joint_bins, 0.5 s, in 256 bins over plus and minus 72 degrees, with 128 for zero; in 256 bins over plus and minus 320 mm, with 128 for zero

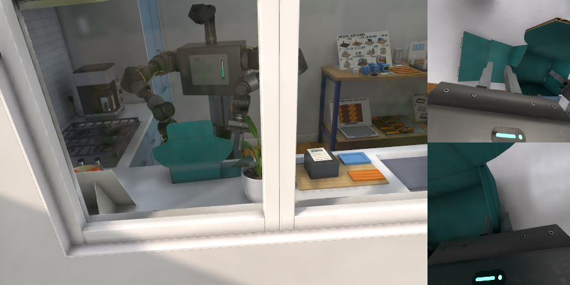R joints 92 8 -124 85 -46 -12 -32, 606 -73 32, 32 11 -94, 33 -94 0, 8. L joints 100 36 -118 127 -59 -30 17, 499 212 120, 41 -11 -90, 32 -91 26, 25. Torso joints 860. Base. Camera 1764 536 779, -85 -29 -43, -28 96 -9

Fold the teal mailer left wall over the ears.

128 128 128 127 128 128 127 9 101 180 128 125 186 136 54 0 128 128 128 128
